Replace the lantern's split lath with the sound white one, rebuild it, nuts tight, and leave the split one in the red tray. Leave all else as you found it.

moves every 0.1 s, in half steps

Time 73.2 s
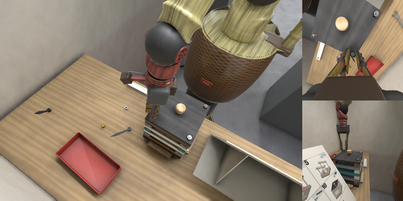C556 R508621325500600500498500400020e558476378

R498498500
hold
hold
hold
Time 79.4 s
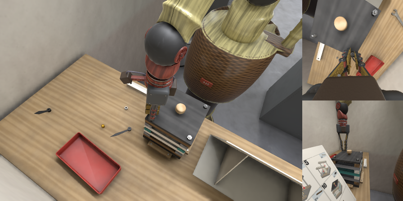C556 R508621325500600500498500400012e558476378

hold
R500496502
hold
hold
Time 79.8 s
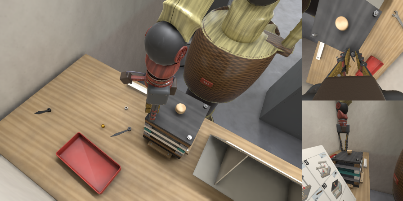C556 R508621325500600500498500400020e558476378

hold
hold
R503496504500550500500
R503496504500600500500
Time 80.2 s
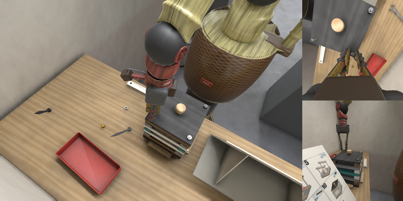C556 R508621325500600500476500403020e558476378

R500498502500624500500
R500498502500626500500
R500498502500626500500
R500496502500626500500
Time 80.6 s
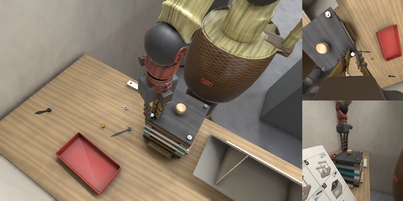C556 R508621325500600500409500458020e558476378

R500496502500624500500
R500496502500624502500
R501498504500626502500
R501498504500626500500
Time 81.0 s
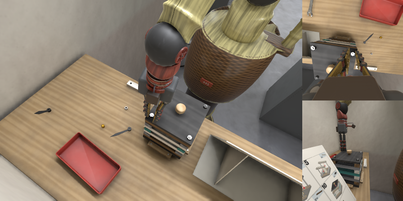C556 R508621325500600500411500545020e558476378

R500496502500626500500
R500496502500626500500
R500496502500626500500
R501498504500626502500
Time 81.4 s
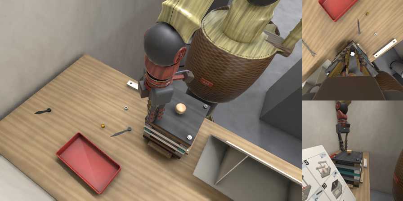C556 R508621325500600500479500598020e558476378

R500496502500624502500
R502498502498624502500
R500496502498626500500
R501498504500626500500
